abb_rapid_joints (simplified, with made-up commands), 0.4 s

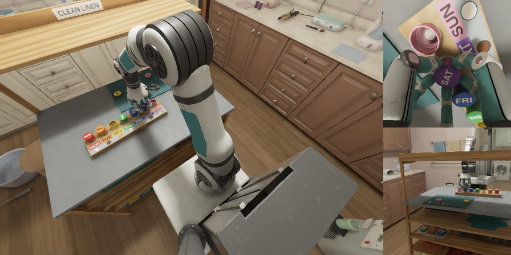R joints -8 20 106 0 52 -91, 569 67 72, 3 0 -100, -15 99 0, 39, tips 0 -26 146, 25 -8 146, 17 22 146, -18 23 146, -26 -9 146. Torso joints 585. Base. Camera -2 147 676, 43 -30 -85, -58 -82 0
MoveAbsJ [-7.5,19.6,106.5,-0.2,52.3,-91.3], v10, fine, tool0;
g_MoveTo 39.1;
Set_thumb [0.0,-26.1,146.0];
Set_index [24.7,-8.0,146.3];
Set_middle [16.8,22.0,146.1];
Set_ring [-17.6,22.9,146.1];
Set_little [-26.3,-8.7,146.0];
Set_torso [584.5];
Set_base [0.0,0.0,0.0];

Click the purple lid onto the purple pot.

MoveAbsJ [-7.5,19.4,106.4,-0.2,52.6,-91.3], v10, fine, tool0;
g_MoveTo 46.7;
Set_thumb [0.0,-31.4,146.1];
Set_index [30.3,-9.9,146.2];
Set_middle [19.3,26.6,146.1];
Set_ring [-20.6,27.6,145.9];
Set_little [-31.6,-10.6,145.8];
